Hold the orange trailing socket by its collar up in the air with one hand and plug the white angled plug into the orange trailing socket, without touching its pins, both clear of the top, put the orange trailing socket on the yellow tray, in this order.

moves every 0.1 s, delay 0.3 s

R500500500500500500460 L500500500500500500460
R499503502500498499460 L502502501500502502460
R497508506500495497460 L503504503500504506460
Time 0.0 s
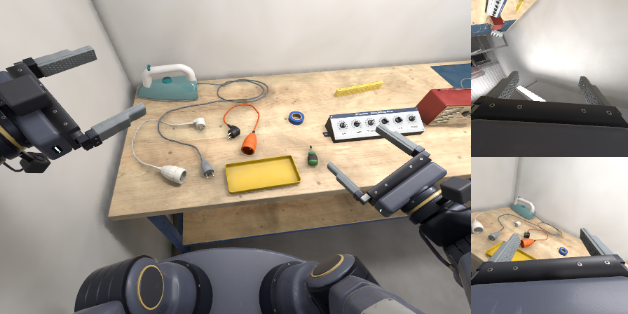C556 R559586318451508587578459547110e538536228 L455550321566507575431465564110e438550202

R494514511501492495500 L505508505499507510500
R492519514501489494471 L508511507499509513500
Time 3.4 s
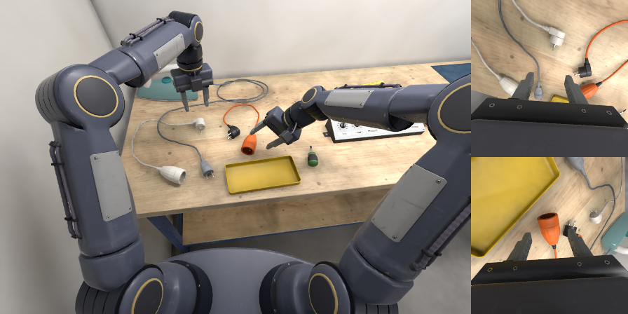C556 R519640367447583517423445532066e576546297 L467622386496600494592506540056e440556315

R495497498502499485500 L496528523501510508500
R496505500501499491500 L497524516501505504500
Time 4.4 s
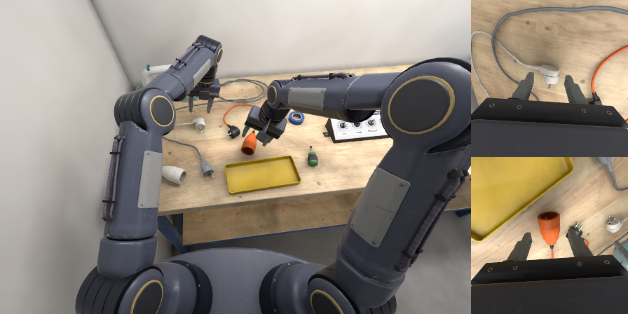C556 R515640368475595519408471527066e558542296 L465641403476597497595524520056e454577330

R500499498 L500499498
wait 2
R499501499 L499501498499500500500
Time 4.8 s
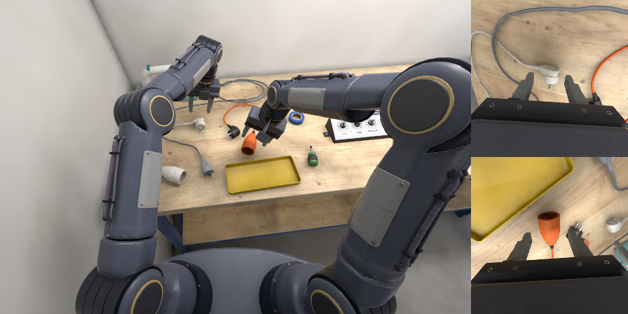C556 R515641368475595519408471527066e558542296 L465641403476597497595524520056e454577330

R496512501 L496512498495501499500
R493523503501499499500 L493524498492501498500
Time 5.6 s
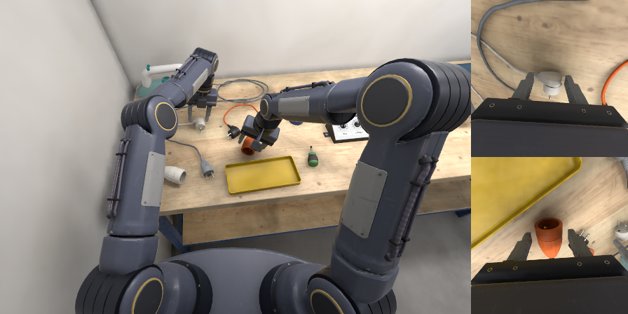C556 R512652369476595520408471526066e554545303 L462653402479597489596523517056e454584333

R499501500
hold
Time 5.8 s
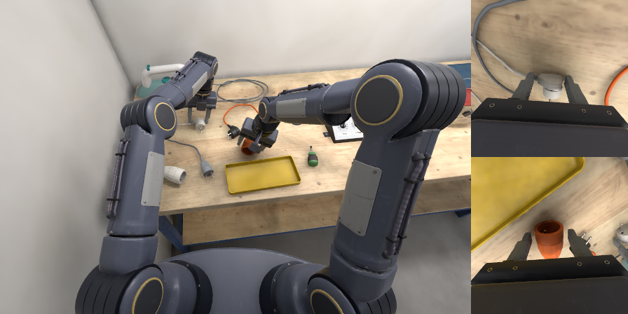C556 R511654369476595520408471526066e553547304 L461655401478597489596523517056e453585333

hold
R500499499500500500460 L500500499500500500460
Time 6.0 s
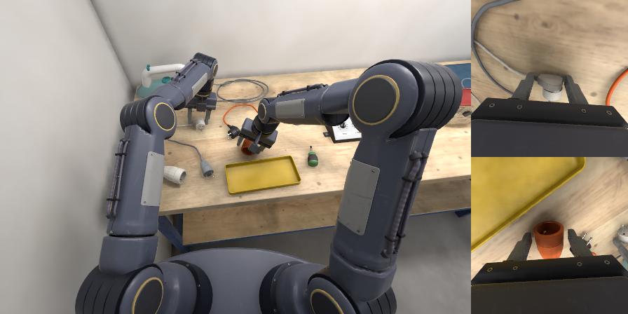C556 R511655370476595520408471526066e553547305 L461656401478597489596523517056e453585334

R500499499500500500460 L500500499500500500460
R500499499500500500460 L500499499500500500460
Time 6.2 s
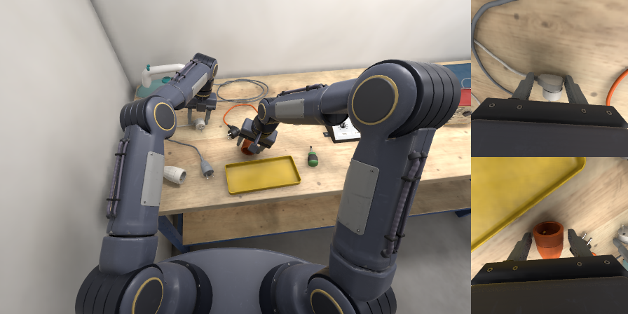C556 R511655370476595520408471526066e553547305 L461656401478597489596523517056e452585334

hold
R500499499500500500460 L499501499500500500460
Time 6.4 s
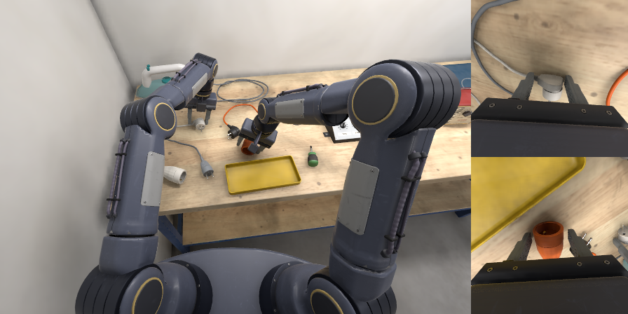C556 R511655370476595520408471526066e553547305 L461656401478597489596524517056e453585334

R500499499500500500490 L499500499500500500490
R500499499500500500490 L499500499500500500490
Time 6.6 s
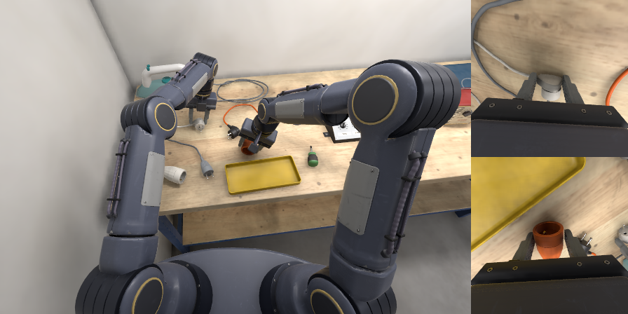C556 R511655370476595520408471526050e553547305 L461655401478597488596524517046e453585334

R500499499501500500490 L500500498500500500490
hold
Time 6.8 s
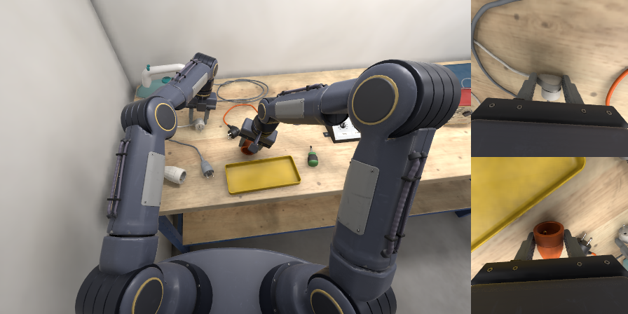C556 R511655370476595520408471526049e553547305 L461655402478597488596524517046e453585334

R500499499500500500500
hold
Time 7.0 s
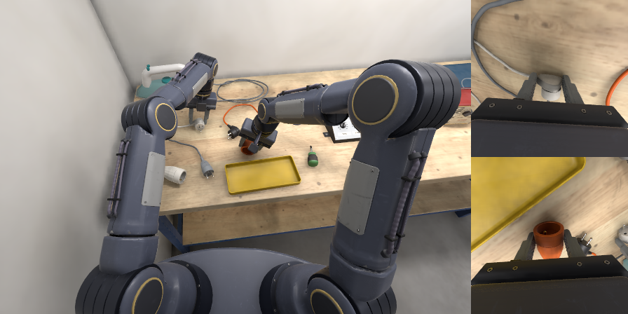C556 R511655370476595520408471526049e553547305 L461655402478597488596524517046e453585334

hold
hold
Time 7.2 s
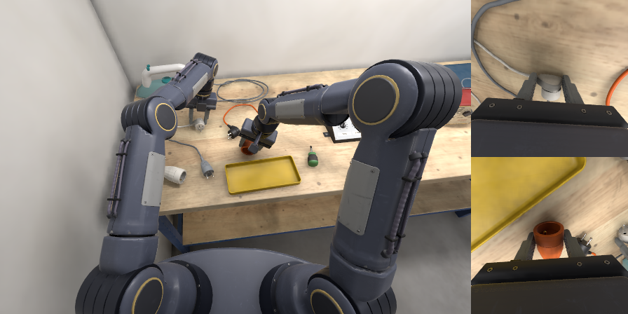C556 R511655370476595520408471526049e553547305 L461655401478597488596524517046e453585334

R501491498498501501500 L500490498501500500500
R502482498496503501500 L501480497502499500500
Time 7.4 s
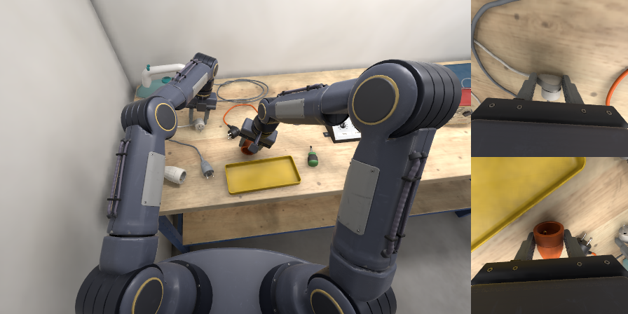C556 R511655370476595520408471526049e553547305 L461655401478597488596524517046e453585334

R503478497491506503500 L502473496505498500500
R504480495487508504500 L503473496507498500500e492477490
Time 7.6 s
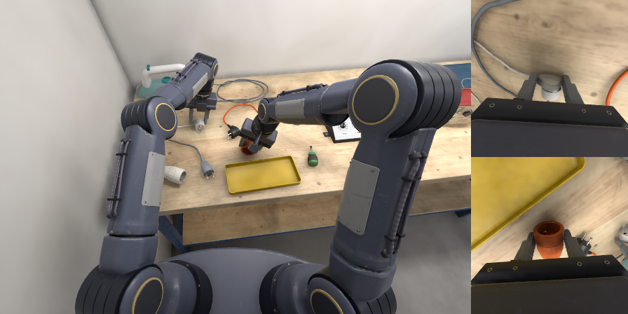C556 R511655369476595519408471526049e553547305 L461655401478597488596524517046e453585334

R505482495485509505500 L503473495508498500500
R504482495484509505500 L504473494508497500500
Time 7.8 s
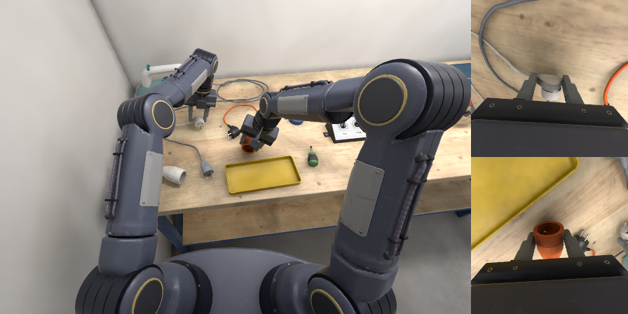C556 R511650369475595516409471530049e554546304 L462650401478597490595524518046e453582332

R503484495484510505500 L505474493509497501500
R503485495484510505500 L505475492509497501500
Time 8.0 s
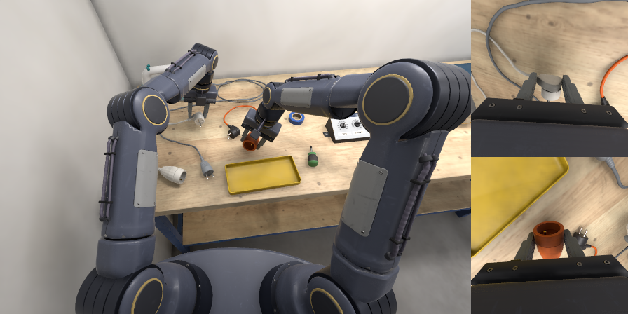C556 R512647368473596508412472538049e555546304 L462645400478597495595523521046e451577330

R502485496484509505500 L506476491510497500500
R500486496484509504500 L506477490510497500500
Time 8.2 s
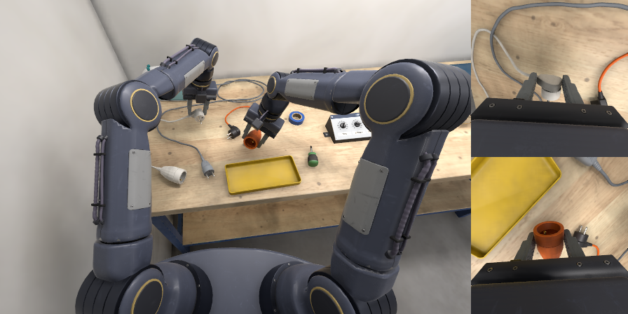C556 R513643367470595498416474548049e556547305 L463640399478597501595521524046e449571327

R499487496484509504500 L506477489511497500500
R499486496484509505500 L508477488512498500500
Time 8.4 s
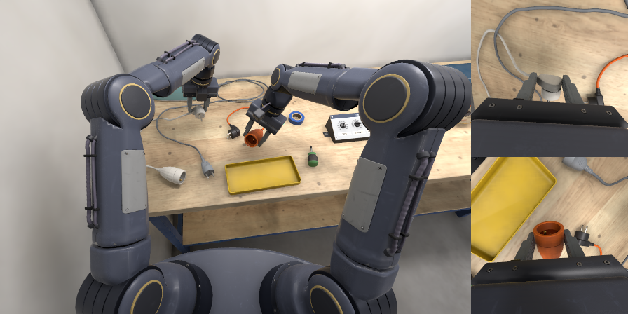C556 R514640367466593490421477557049e557548306 L464635398477597507594520528046e448565323

R498487495485509505500 L508478487512498500500
R497487496485509505500 L509478487513497499500
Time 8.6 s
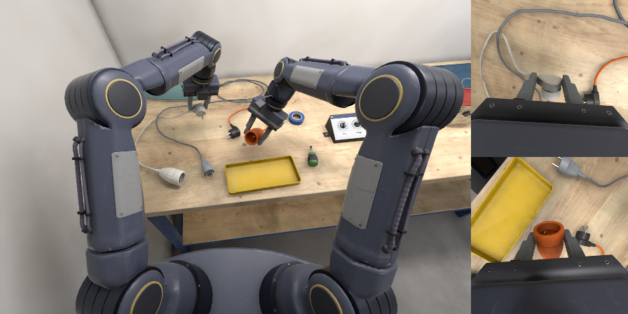C556 R514637366462591481425482564049e557550308 L466630396477596514593518531046e447559318

R494487496484510505500 L510478486514497499500
R493488496484509505500 L510480485515497499500
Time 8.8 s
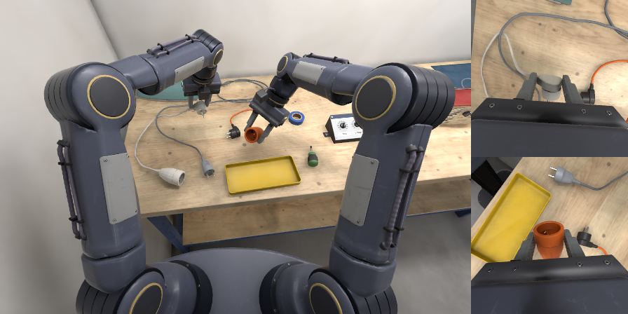C556 R513634365458587474430487570049e558552310 L467626393476595522593515534046e447554313

R492488497484509504500 L510480483516497499500
R491488497484509504500 L511480482517498499500
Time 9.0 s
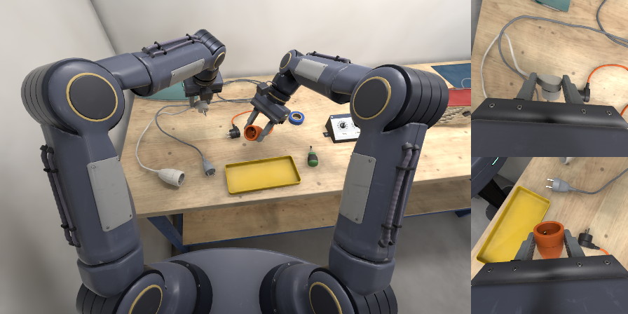C556 R513632365453582467436493576049e558554312 L469621391477592531592511538046e446549308

R490489497485508504500 L511482483518498498500
R489490497485508505500 L512484482519497497500
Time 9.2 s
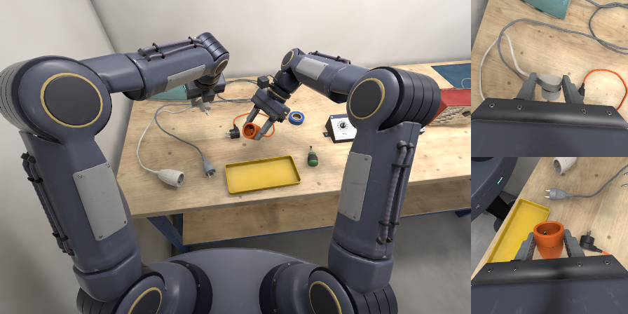C556 R511629364448576461441501581049e558556315 L471617388476588541591506540046e445544301

R487491498486508504500 L511485482519497497500
R487491498488507504500 L510486483518497498500
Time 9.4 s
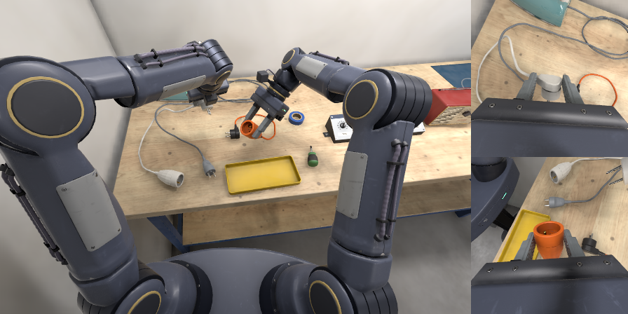C556 R509627364443570456446509584049e558558317 L474613384477582552591500542046e445540295

R486492499489506503500 L510488484518497497500
R485493499489505503500 L510490485519498496500
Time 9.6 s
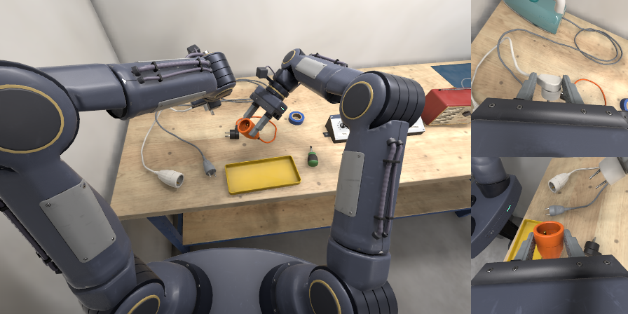C556 R507625364438563452451517586049e558560319 L476610381477575562590491543046e445537288

R484493499490505502500 L509491485519498496500
R485494499492505502500 L509492486518498496500
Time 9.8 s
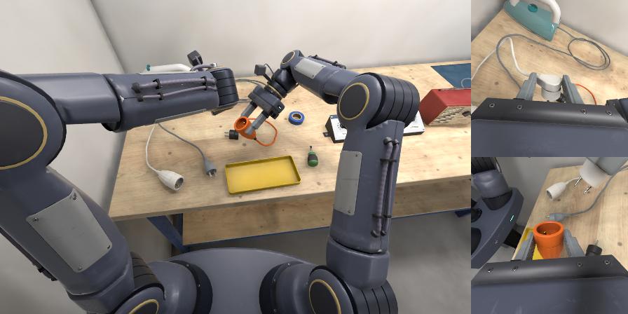C556 R504623364435557451455523586049e558562320 L479607378477566571589484543046e445535284

R487494499493504502500 L508493487516498496500
R489496499495503501500 L506496489514498497500
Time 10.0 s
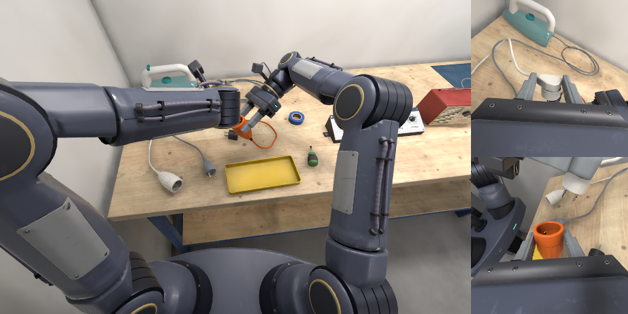C556 R501622364432552448457529586049e557564321 L481605375478557579588476542046e445534280

R491497499496502501500 L503497493511498498500
R493497499 L502498495508499498500
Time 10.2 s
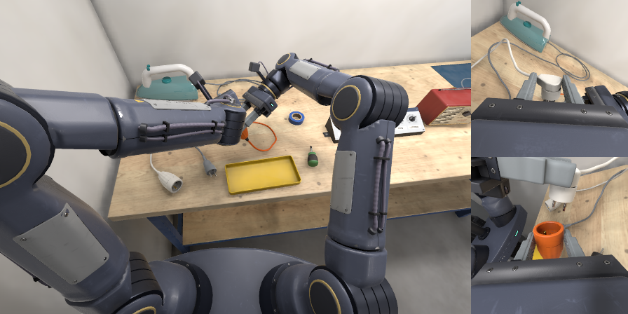C556 R497621364430548448460533585049e557565322 L483604372478546586586468539046e446534278

L501499496
hold
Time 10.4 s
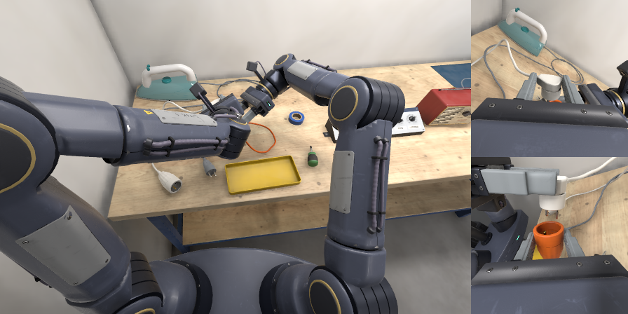C556 R495620364429546448461536585049e556565323 L484603370478539590585463537046e448533278

hold
R500499499499501500500
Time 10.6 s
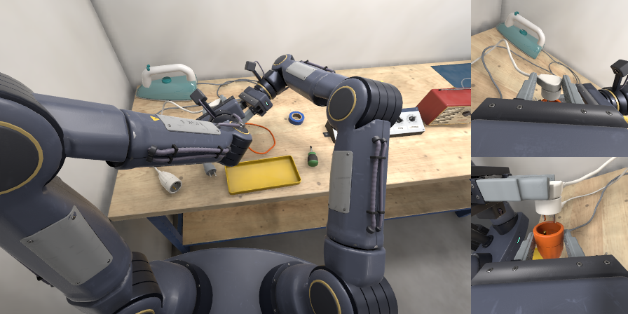C556 R494620364428545447461537584049e556566323 L484603369478535591584460536046e449533278

hold
R500500499500500500500
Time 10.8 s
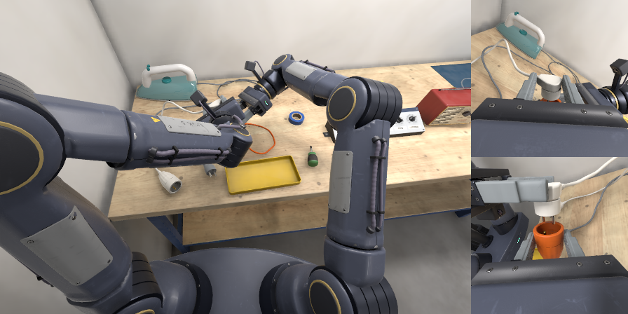C556 R494620364428545447461537585049e556566323 L484603369478534591584460536046e449533278

hold
L501499499501499500500
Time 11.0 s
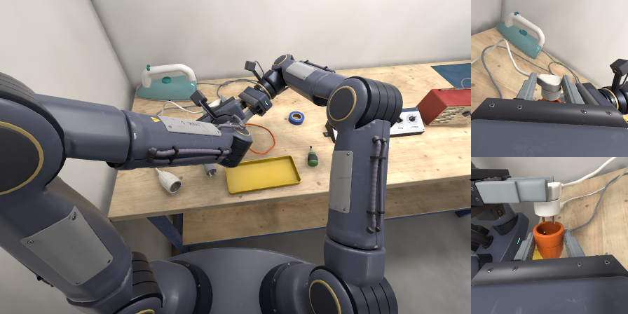C556 R494620364428545448462538584049e556566323 L484603369478535591584460536046e449533278

L503501498503499499500
L506504497504500499500
L506508496
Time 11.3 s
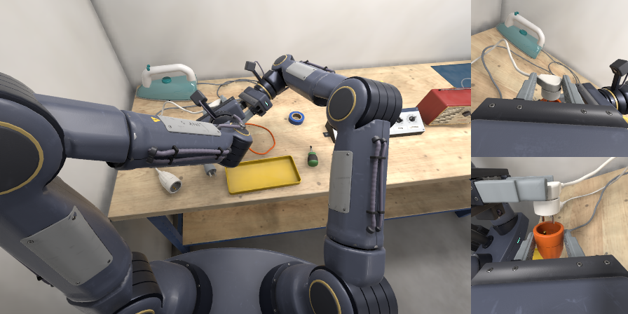C556 R494620364428545447462538585049e556566323 L484603369478534591584460536046e449533278

L505509497
L504507497500499500500
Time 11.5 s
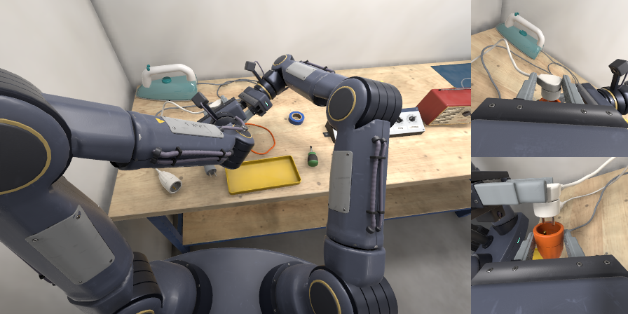C556 R494620364428545447462538585049e556566323 L485604369477532592584458535046e451534278

L504506497
L503505498
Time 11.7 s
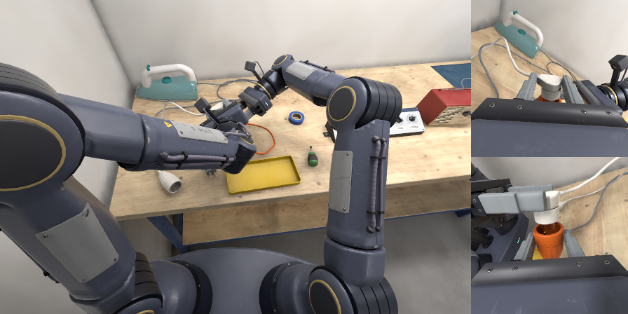C556 R494620364428545447462538585049e556566323 L486606368478531592584458534046e453534280

L503504498
L503505498
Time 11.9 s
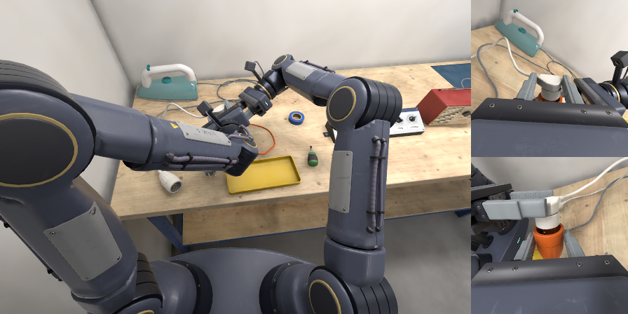C556 R494620364428545447462538585049e556566323 L487607368477531592584458535046e454534281

L504506497
L505508497
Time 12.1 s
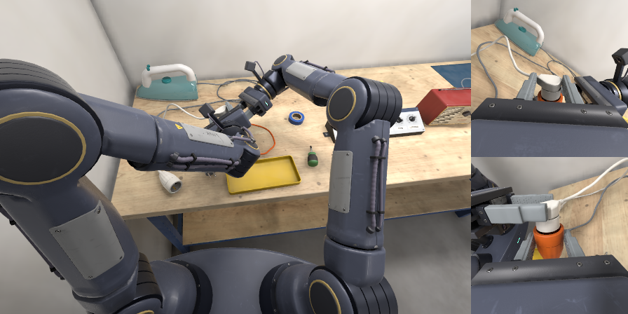C556 R494620364428545447462538585049e556566323 L488608368477531592584458535046e456535281

L505508497
R497495499 L505506497
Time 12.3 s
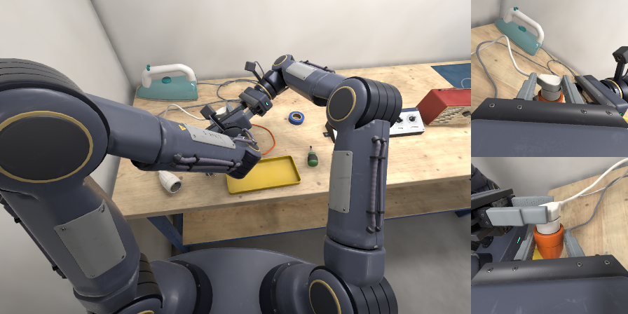C556 R494620364428545447462538584049e556566323 L488609368477531592584458535046e457535282

hold
hold
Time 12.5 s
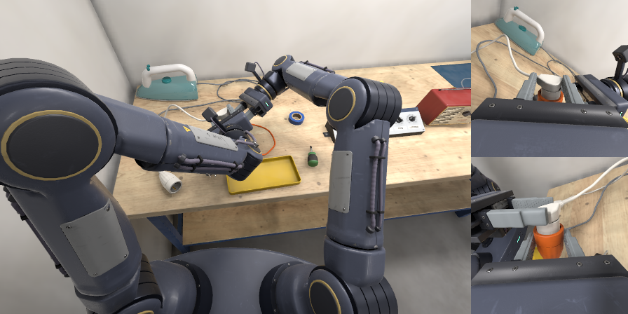C556 R495621364428546447462538584049e556566323 L489610368476530592583458535046e458535283

R497495500498501502500 L502503496500500500500
R496494501497502502500 L502504495
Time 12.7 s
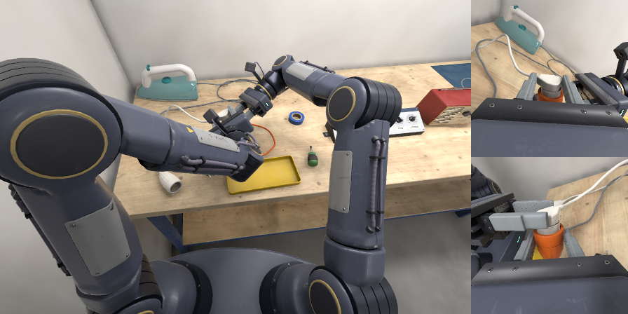C556 R495621364428546447462538584049e555566323 L489611368476530592583458535046e459536283

R496494500501501501500 L503505497498501500500
R496493498503499501500 L505505499496503500500
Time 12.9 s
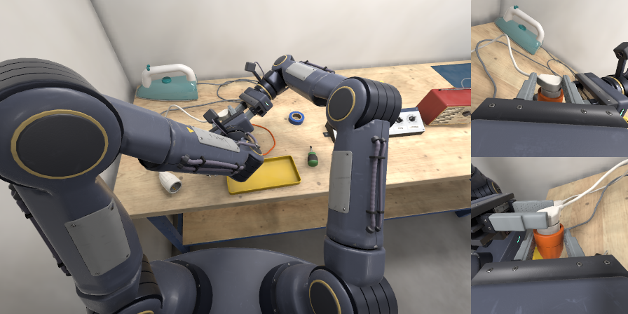C556 R495621364428546447462538584049e555566323 L489611368476530592583458535046e459536283

R496493499501500502500 L504505497498502500500
R496493501498502502500 L503504494500500499500
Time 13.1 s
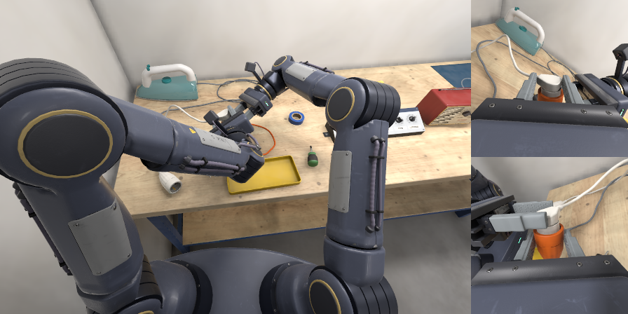C556 R494621364428545447462539584049e555567324 L489611367475529592583457536046e460536284

R496494500499501502500 L503504497499501500500
R496494498503499501500 L504504500496502500500
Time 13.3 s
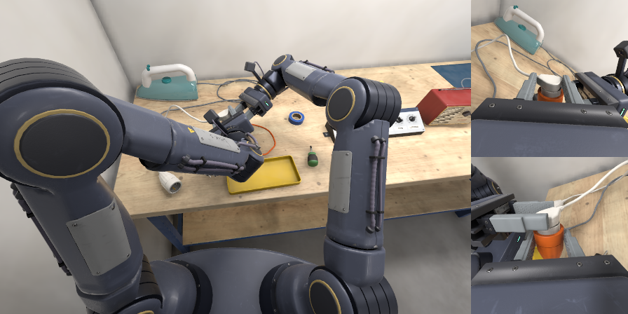C556 R495621364429546447462538584050e555566323 L490611368477530592584458535046e460536284

R496494499501500501500 L503504497497501500500
R496494501497502502500 L502504494500500500500
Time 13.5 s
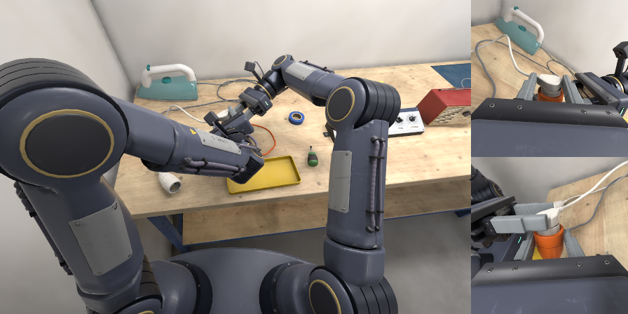C556 R494620364428545447462539584049e555566324 L490611367476528593583457535046e460536284

R497494500499501502500 L503504497499501500500
R497494498503500501500 L504504500496502500500
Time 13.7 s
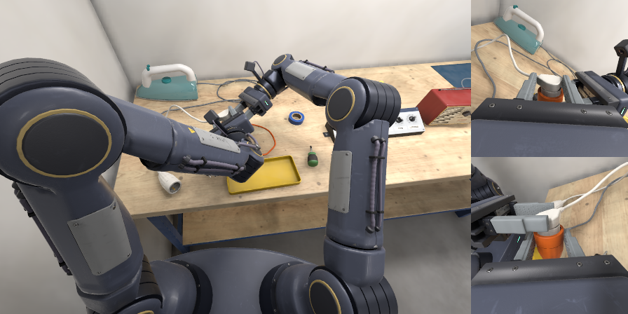C556 R494620364429546447462538584049e555566323 L490611368477530592584458535046e460536284

R496494499501501501500 L503504497497501500500
R496494501498502502500 L502504494500500500500
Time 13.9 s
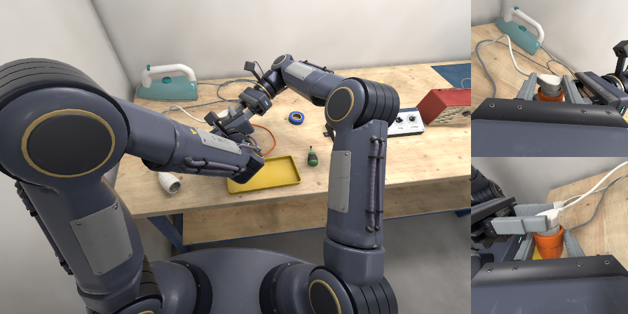C556 R494620364428545446462539584049e555566324 L490612367476528593583457535046e460536284

R496495500500501502500 L503504497499501500500
R497495498503499502500 L504504499496502500500
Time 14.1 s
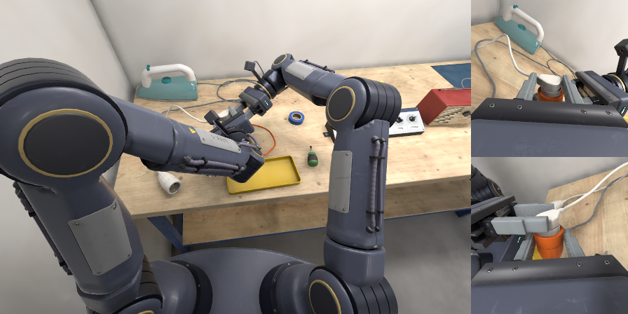C556 R494620364429546447462538584049e555566323 L490611368477530592584458535046e460536284

R497494499501500501500 L503503497497502500500
R496494501498502502500 L502503494500500499500
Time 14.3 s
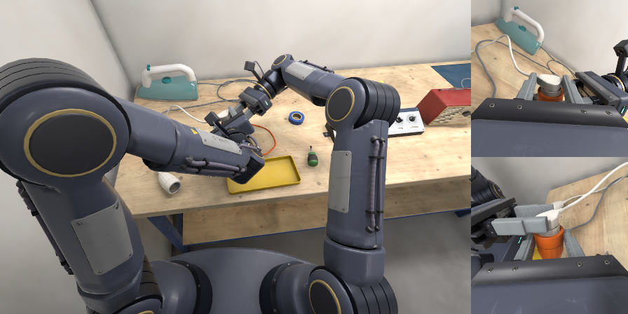C556 R494620364428545447462539584049e555566324 L490612367476528593583457535046e461536284

R496494500499501502500 L502504497499501499500
R497495498502499501500 L504504500496502500500
